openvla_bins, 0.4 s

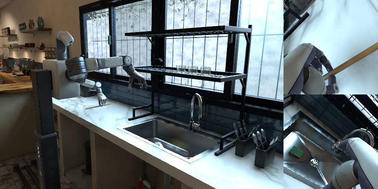R -38 -34 1497, 0 98 21, 75 -13 64, 96, tips 15 -12 123, 21 106 124, 4 106 125, -13 107 122, -28 104 102. L -407 125 2260, 0 98 22, -61 -18 77, 2, tips 18 -32 106, 19 -53 108, 7 -45 63, -10 -41 57, -22 -41 51. Base. Camera 630, 0 -98 -21

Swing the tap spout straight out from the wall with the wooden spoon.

128 128 128 128 128 128 255 128 128 128 128 128 128 128 128 128 128 128 128 128 128 128 172 113 78 151 101 109 0 128 128 128 128 128 128 128 128 128 127 127 127 128 128 128 128 128 128
